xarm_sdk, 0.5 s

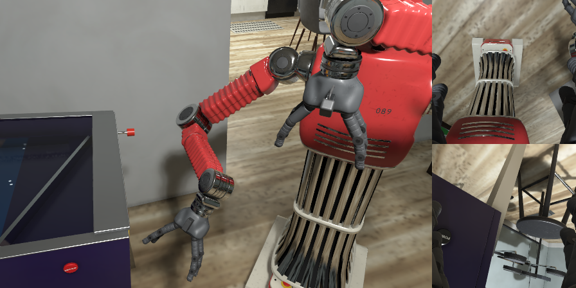R 583 -351 736, 59 -27 -76, 10 96 -27, 126, tips 19 -73 147, 18 74 147, -18 74 147, -18 -82 144. L 468 -55 1134, 0 0 -100, 0 -100 0, 126, tips 18 74 147, 18 -74 147, -18 -74 147, -18 74 147. Camera 983 -19 1483, -72 -36 -59, -45 89 0
right.set_servo_cartesian([583.2, -351.4, 736.3, -160.5, 36.2, -174.0])
right.set_gripper_position(850)
right.move_thumb(18.6, -73.5, 146.7)
right.move_index(18.4, 73.9, 146.8)
right.move_middle(-18.4, 73.6, 146.7)
right.move_ring(-18.4, -81.8, 144.1)
left.set_servo_cartesian([468.2, -55.3, 1134.2, -180.0, 0.1, 0.0])
left.set_gripper_position(850)
left.move_thumb(18.4, 74.0, 146.6)
left.move_index(18.4, -74.0, 146.6)
left.move_middle(-18.4, -74.0, 146.6)
left.move_ring(-18.4, 74.1, 146.5)

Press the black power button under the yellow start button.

right.set_servo_cartesian([553.2, -321.3, 746.8, -160.6, 36.0, -174.0])
right.move_thumb(18.5, -73.4, 146.8)
right.move_index(18.4, 73.8, 147.0)
right.move_middle(-18.4, 73.6, 146.9)
right.move_ring(-18.4, -74.1, 146.8)
left.set_servo_cartesian([468.2, -55.4, 1134.3, -180.0, 0.1, 0.0])
